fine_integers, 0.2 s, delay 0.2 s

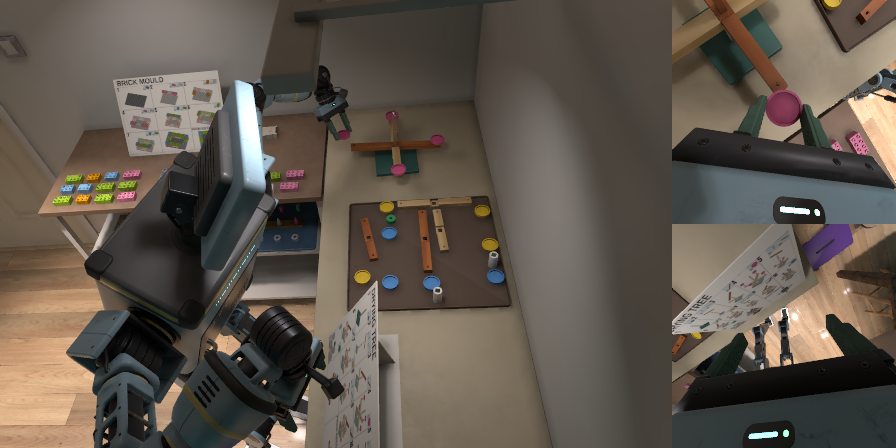R 431 -199 403, 0 0 -100, 0 -100 0, 110. L 58 778 138, 44 -22 -87, -42 -91 2, 47. Base. Camera 727 -471 1274, -35 56 -75, 91 39 -12
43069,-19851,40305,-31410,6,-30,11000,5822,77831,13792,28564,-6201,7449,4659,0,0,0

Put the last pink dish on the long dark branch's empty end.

43094,-19877,40308,-31409,7,-26,11000,9229,77576,13475,28565,-6199,7445,3895,3,1,-1
